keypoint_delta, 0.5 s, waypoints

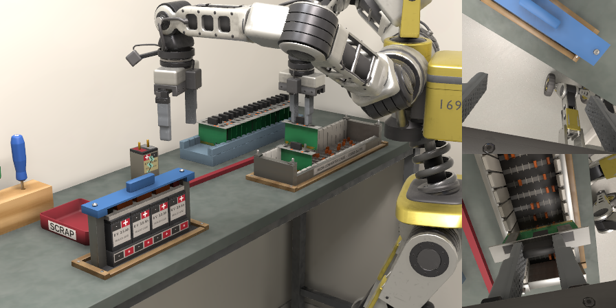R 176 542 1903, 2 100 3, 78 1 -63, 31. L -106 423 1441, 0 100 0, 35 0 94, 110. Base. Camera 687, 0 32 95, 100 1 0

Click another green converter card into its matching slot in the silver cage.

R499537501523501482475501521 L500500500
